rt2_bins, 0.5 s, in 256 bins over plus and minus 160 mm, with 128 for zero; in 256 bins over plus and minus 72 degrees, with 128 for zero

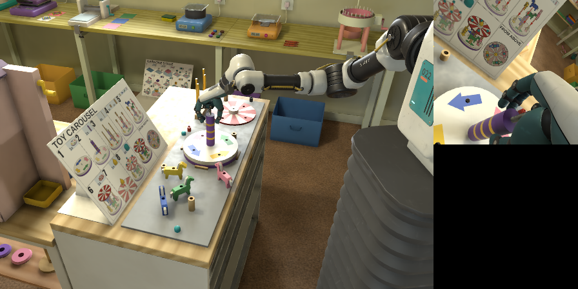R 460 -510 951, 0 0 -100, 94 -35 0, 36, tips 15 21 125, 24 72 126, 7 72 125, -10 40 66, -21 39 59. Base. Camera 559 622 1652, -9 -81 -58, -99 11 0

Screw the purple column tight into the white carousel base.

0 128 128 128 127 129 200 158 128 128 128 128 128 128 128 128 128 128 128 128 128 128 128 128 128 128
